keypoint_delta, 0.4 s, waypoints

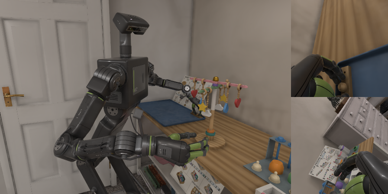R 163 283 539, 84 0 55, 54 8 -83, 30, tips 15 24 125, 24 69 126, 6 69 125, -10 40 66, -22 39 59. L 427 550 1483, 14 98 15, -75 1 66, 25, tips 15 -27 124, 24 -67 125, 6 -67 125, -10 -40 66, -22 -39 60. Base. Camera 1383, 0 27 96, 100 0 0

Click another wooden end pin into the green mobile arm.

R501501500497499503502499496t500500500i500501500m500499500r500500499l500500500 L500500500517500483481501515t502473492i498516496m500515495r500500498l501500497 B500499500
